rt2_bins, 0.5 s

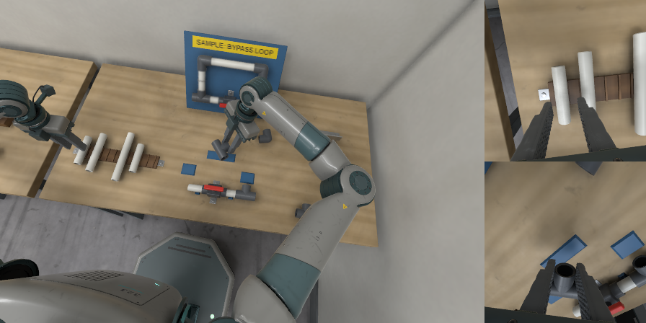R 578 -127 80, -21 24 -95, -75 -67 0, 32. L 454 391 73, -1 0 -100, 11 -99 0, 40. Base. Camera 232 -206 819, 37 2 -93, 21 -98 6

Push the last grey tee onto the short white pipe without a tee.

0 86 178 128 129 128 199 211 128 129 128 128 128 127 176 128 128 128
